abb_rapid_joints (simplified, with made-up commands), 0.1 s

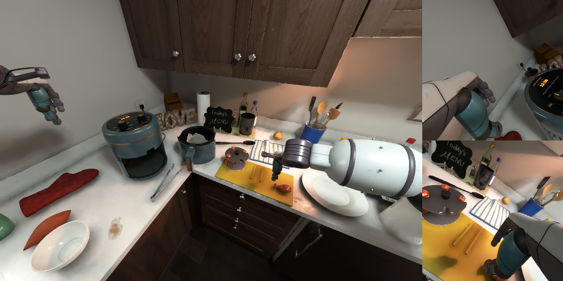R joints 92 67 -97 123 42 -76 89, 606 -313 1008, -2 1 -100, 92 -40 -2, 20, tips 22 30 153, 23 87 155, 9 55 93. L joints 16 108 4 120 62 -66 72, 599 550 1330, 22 13 -97, -82 -51 -25, 49, tips 22 -23 153, 30 -93 154, 6 -93 154. Torso joints 550. Base. Head 0 36. Camera 139 0 1546, 81 0 -59, 0 -100 0
T_ROB_R: MoveAbsJ [92.0,66.6,-97.3,123.3,41.8,-76.2,89.5], v10, fine, tool0;
T_ROB_R: g_MoveTo 20.5;
T_ROB_R: Set_thumb [21.5,29.8,153.1];
T_ROB_R: Set_index [22.8,86.7,155.2];
T_ROB_R: Set_middle [8.7,54.6,92.6];
T_ROB_L: MoveAbsJ [15.7,108.2,3.7,119.7,61.5,-66.4,72.3], v10, fine, tool0;
T_ROB_L: g_MoveTo 49.4;
T_ROB_L: Set_thumb [21.5,-23.2,152.9];
T_ROB_L: Set_index [29.7,-93.1,154.2];
T_ROB_L: Set_middle [6.0,-92.9,154.5];
Set_torso [550.3];
Set_base [0.0,0.0,0.0];
Set_head [0.0,36.0];

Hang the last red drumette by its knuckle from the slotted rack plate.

T_ROB_R: MoveAbsJ [91.5,65.3,-98.2,125.0,39.7,-84.6,92.8], v150, fine, tool0;
T_ROB_R: Set_thumb [21.8,29.9,153.1];
T_ROB_R: Set_index [22.5,86.9,155.2];
T_ROB_R: Set_middle [8.7,54.7,92.6];
T_ROB_L: MoveAbsJ [15.7,108.2,3.8,119.7,61.5,-66.5,72.4], v10, fine, tool0;
T_ROB_L: g_MoveTo 49.1;
T_ROB_L: Set_thumb [21.7,-23.1,152.9];
T_ROB_L: Set_index [29.6,-93.1,154.2];
T_ROB_L: Set_middle [6.0,-93.0,155.0];
